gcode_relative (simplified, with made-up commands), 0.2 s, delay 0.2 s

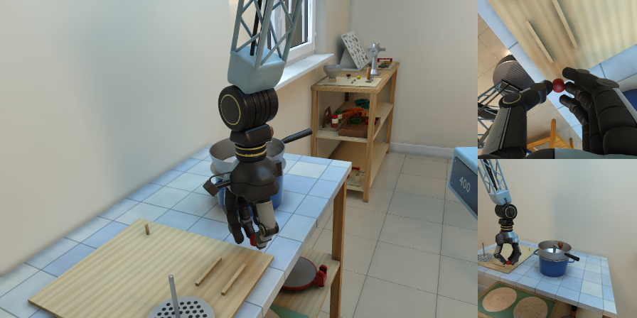R 527 -136 71, 0 0 -100, 55 -84 0, 20, tips 0 -20 176, 30 17 177, 0 23 179, -30 16 177. Camera 463 507 520, 12 -91 -39, -99 -10 -7

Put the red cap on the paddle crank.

G91 G1 X0.0 Y0.0 Z0.0 A0.0 B0.0 C0.0 S5.5
